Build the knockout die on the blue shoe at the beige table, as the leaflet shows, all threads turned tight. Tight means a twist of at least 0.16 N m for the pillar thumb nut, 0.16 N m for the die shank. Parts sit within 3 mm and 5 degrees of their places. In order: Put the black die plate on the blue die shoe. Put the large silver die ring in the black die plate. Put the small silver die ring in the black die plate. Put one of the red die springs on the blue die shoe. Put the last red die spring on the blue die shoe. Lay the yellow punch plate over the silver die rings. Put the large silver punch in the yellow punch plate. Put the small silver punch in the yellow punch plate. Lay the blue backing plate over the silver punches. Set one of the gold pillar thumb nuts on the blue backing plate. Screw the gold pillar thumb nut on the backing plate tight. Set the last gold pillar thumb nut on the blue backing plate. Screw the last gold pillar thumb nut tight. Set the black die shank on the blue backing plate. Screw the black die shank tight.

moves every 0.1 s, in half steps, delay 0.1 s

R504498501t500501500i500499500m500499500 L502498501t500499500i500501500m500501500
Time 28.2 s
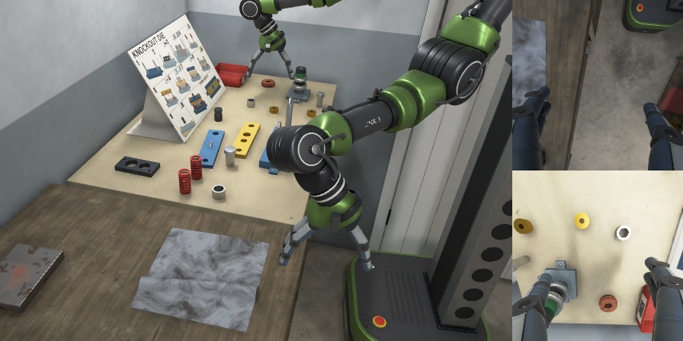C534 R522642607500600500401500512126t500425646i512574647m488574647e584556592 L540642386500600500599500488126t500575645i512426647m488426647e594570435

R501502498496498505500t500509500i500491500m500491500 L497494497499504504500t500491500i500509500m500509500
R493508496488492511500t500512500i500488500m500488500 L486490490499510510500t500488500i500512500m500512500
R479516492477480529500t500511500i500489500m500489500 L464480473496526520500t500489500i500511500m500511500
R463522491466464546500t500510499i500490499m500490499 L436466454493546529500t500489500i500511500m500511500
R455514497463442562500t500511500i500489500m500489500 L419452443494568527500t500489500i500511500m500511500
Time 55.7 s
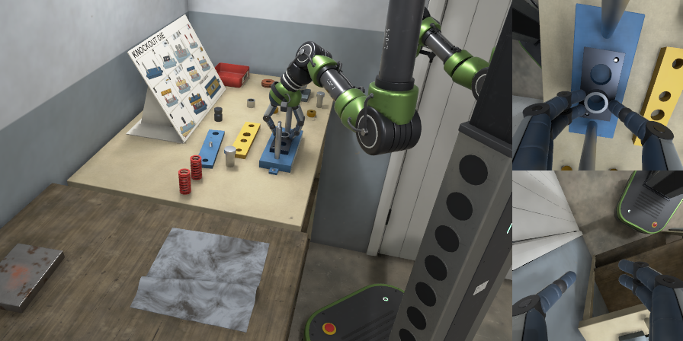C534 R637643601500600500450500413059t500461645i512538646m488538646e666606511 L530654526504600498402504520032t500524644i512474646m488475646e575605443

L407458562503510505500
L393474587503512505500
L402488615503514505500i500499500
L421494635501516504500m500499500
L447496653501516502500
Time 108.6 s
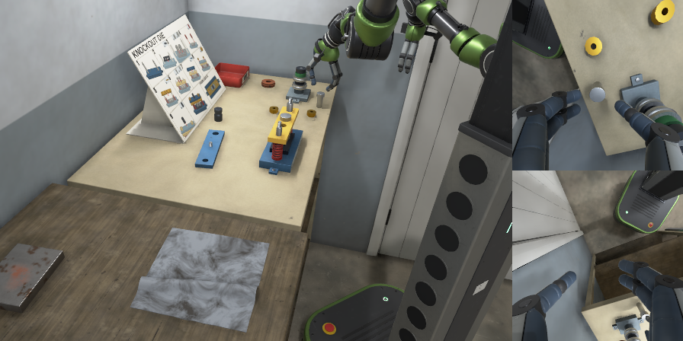C534 R637627601499600500450500413059t500461645i512538646m488538646e666591510 L567647600500600500420500560046t500533646i512469646m488469646e574577504

L497536497t500496499i500503499m500503499
L497536497t500493499i500506499m500506499
L499530498t500499500i500501500m500501500
L499518498t500502501i500499501
hold
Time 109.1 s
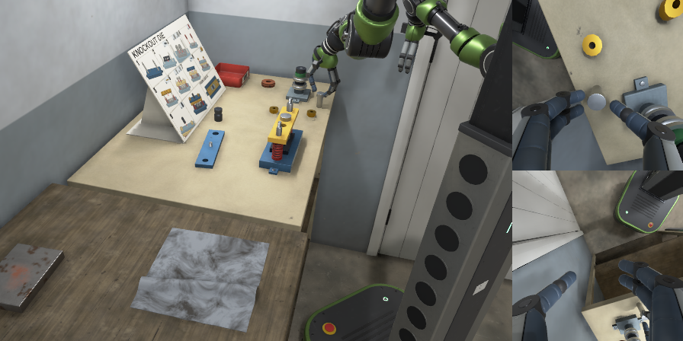C534 R637627601499600500450500413059t500461645i512538646m488538646e666591510 L566653600500600500420500560034t500525645i512475646m488474646e574576506

hold
Li500499500
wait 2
Lt500491500i500509500m500508501
Lt500488500i500512500m500511501
Lt500488500i500512500m500512500
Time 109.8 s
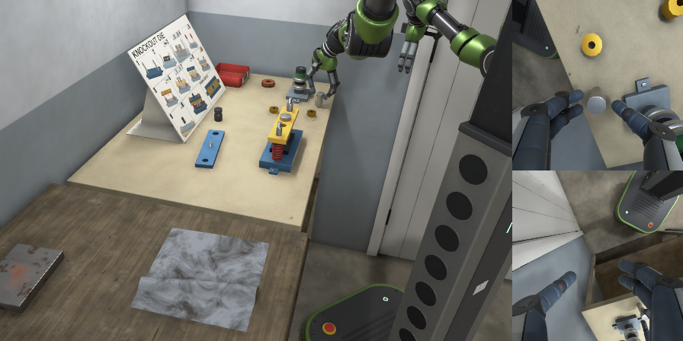C534 R637627601499600500450500413059t500461645i512538646m488538646e666591510 L566655600500600500420500560037t500528646i512473647m488473646e574576506

Lt500497499i500503499m500503499
Lt500494497i500504498m500504498
Lt500489495i500507497m500507497
Lt500488495i500509497m500509497
Lt500489496
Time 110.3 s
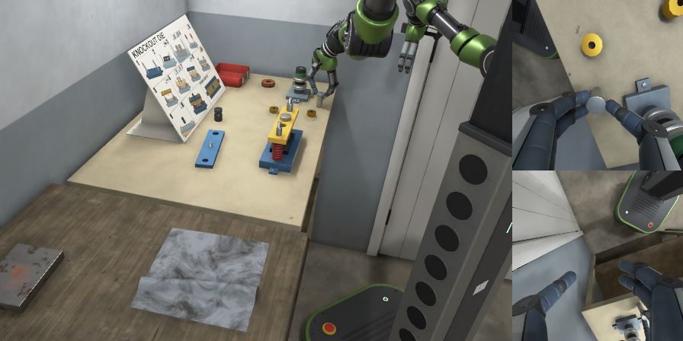C534 R637627601499600500450500413059t500461645i512538646m488538646e666591510 L566655600500600500420500560020t500518645i512481646m488481647e574576506

Lt500490497m500509497
L501498498
Lt500491497i500509497
hold
hold
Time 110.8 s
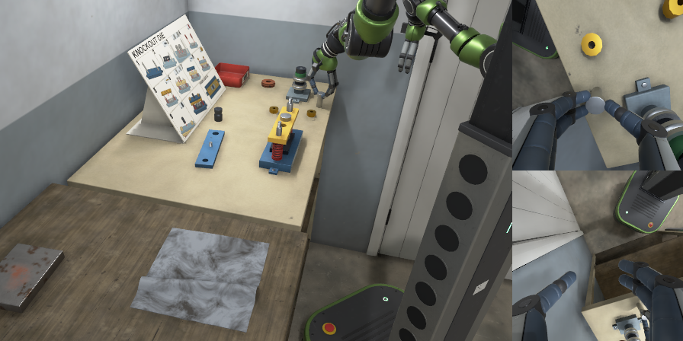C534 R637627601499600500450500413059t500461645i512538646m488538646e666591510 L566655600500600500420500560019t500518645i512482646m488481646e574576506

L499482498
L499464496
L498430485
L498406466500498500500
L494396429500496500500
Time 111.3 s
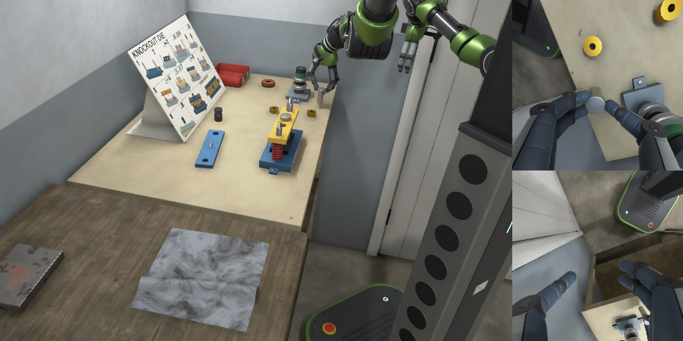C534 R637627601499600500450500413059t500461645i512538646m488538646e666591510 L566649600500600500420500560019t500518645i512482646m488481646e574577505

L491404395500492500500
L490426364498490499500
L486448348498488499500
L480464340498488499500
L470472339498488499500
